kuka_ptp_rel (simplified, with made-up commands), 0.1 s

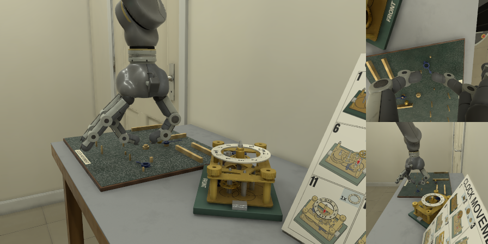R joints -14 39 11 116 -23 31 -141, 497 190 68, 0 0 -100, -99 17 0, 21, tips 0 -24 158, 30 124 157, 0 21 160, -30 124 157. Torso joints 876. Base. Camera 267 -438 267, 45 86 -22, 89 -46 1

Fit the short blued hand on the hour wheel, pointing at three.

PTP_REL {A1 -0.15, A2 0.60, A3 -0.19, A4 -0.06, A5 -0.08, A6 -0.64, A7 0.38}
GRIP(20.5)
